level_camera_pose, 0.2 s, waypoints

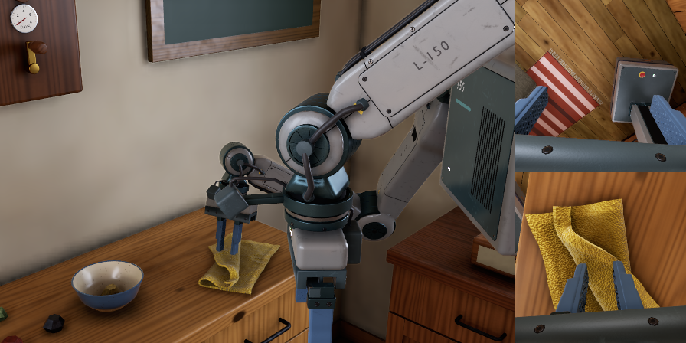R -60 662 1275, -10 98 -16, -92 -2 39, 26. L 63 379 560, 0 100 0, -4 0 100, 110. Camera 730, 0 35 94, 100 -1 0
R485666569490598484408498539026 L516595390500600500496500600110

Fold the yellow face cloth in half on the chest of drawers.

R480666581495599487402498519026
